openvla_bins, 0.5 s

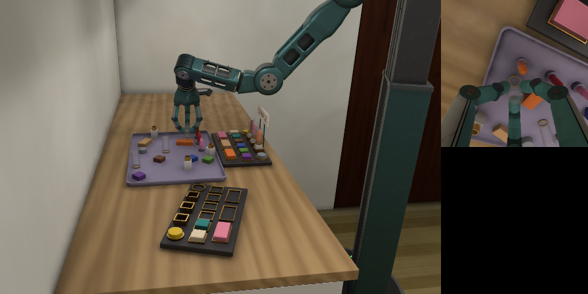R -119 -68 1405, -2 93 37, 5 37 -93, 17, tips 0 -16 151, 15 9 151, -15 8 151. Base. Camera 510, 2 -93 -37

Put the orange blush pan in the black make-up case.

124 124 82 129 108 118 38 128 128 128 128 128 128 128 128 128 128 128 128
